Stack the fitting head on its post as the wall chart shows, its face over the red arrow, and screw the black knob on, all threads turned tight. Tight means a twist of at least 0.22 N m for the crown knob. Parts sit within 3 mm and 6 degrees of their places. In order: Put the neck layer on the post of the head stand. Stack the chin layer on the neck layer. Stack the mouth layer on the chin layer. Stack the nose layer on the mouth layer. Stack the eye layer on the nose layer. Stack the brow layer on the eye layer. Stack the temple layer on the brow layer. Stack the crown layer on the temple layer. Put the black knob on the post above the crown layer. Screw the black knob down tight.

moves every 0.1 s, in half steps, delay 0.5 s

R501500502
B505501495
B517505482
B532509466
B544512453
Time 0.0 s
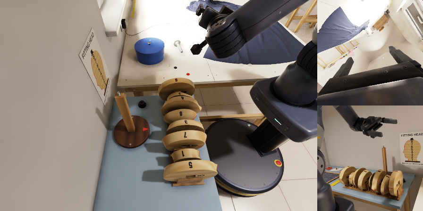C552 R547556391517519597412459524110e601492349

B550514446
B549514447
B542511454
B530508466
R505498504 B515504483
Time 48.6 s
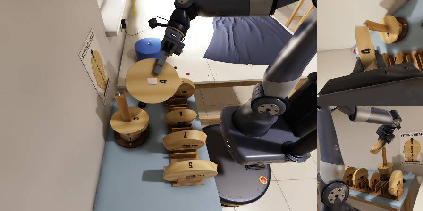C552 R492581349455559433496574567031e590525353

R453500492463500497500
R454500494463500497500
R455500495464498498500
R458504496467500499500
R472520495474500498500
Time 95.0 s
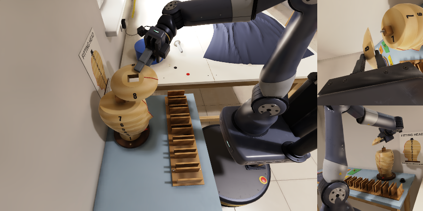C552 R479575342448532421499593538031e582527356

R475528503478502501500
R487538502488502501500
R497526500
hold
R503498500500500500500
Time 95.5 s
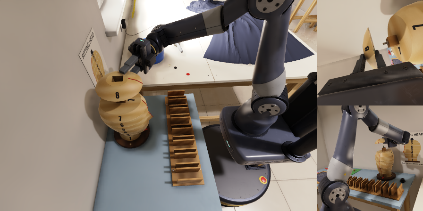C552 R467580343447505415500600506031e566534363

hold
hold
hold
R503498498
hold
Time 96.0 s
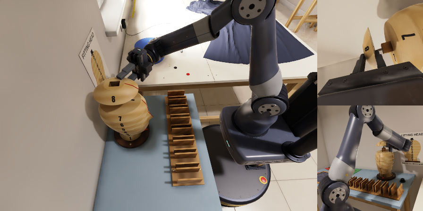C552 R466585343447500415499600501031e561536365

R504498499
R503498500
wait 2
R502512503498498501500
R503524505
R502528503
R503524500
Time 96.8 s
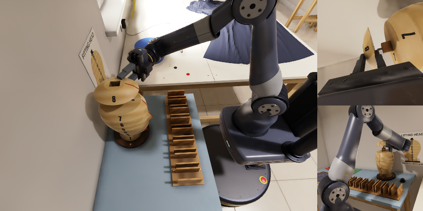C552 R466585343447500415499600501031e561536365

R503520500
R501516502500500500510
R501508502498500501507
hold
hold
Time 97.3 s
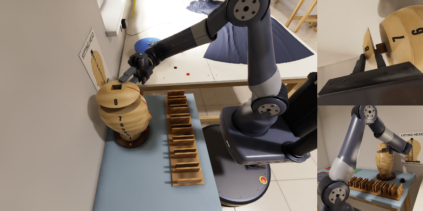C552 R466591343447500415499600500031e558538366

hold
hold
hold
hold
R510498515
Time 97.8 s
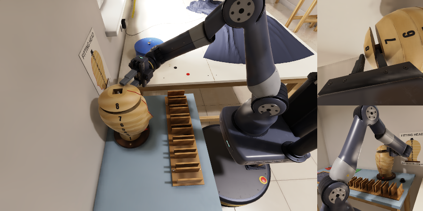C552 R466593344447499415499600499038e557539367

R520498528
R525500536
R525504539
R525504539503498500500
R525508539507496503500
R520516535515494507500
R512526528523490511508
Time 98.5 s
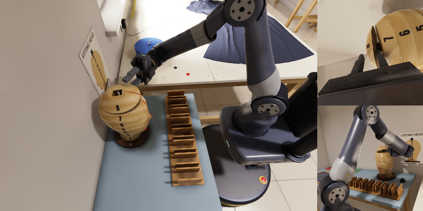C552 R470593349447499415499600500038e558539369

R509534523528488515500
R505540518530488515500
R506540515532488514500
R504538517532488514500
R504540517530486515500
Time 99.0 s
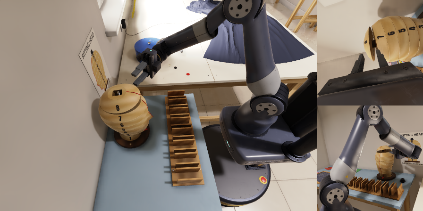C552 R475597359451506413493599510042e559540374

R503538515530486515500
R502536513532488514500
R504536512532488514500
R502536513532486514500
R503534515530486515500
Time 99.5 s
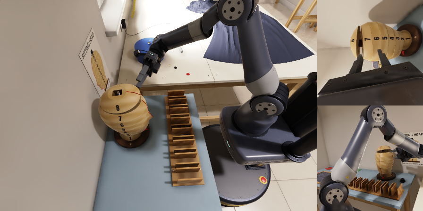C552 R476609364460525412477590536046e557543377

R503534515530488515500
R503534515532488514500
R504534517532486514500
R503534518532486514500
R503534518530488515500
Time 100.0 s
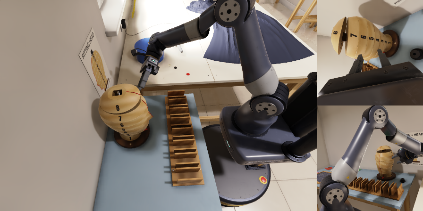C552 R476619368466546418459571557046e556544377

R503534518530488515500
R502536520532488514500
R501538522532488514500
R502540520530488515500
R502542520530488515500
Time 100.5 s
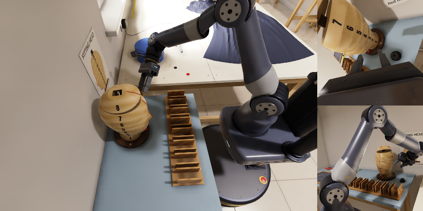C552 R477629373467564430443545568046e556543376

R498540518528488512500
R496540512524490510500
R493540505517494507500
R493538500512496506500
R496522501507498503500
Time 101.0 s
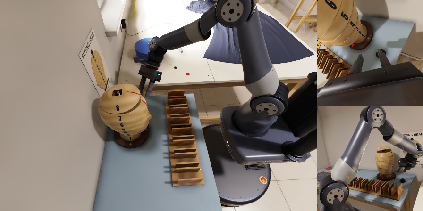C552 R477640378464577447430515570046e556543375

R500506500
hold
hold
R497508500
R492518499
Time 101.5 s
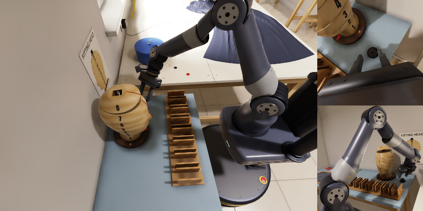C552 R475650380462582457426501567046e553545374

R489524495501502502500
R489526491
R490524490
R493518493
R497508495
hold
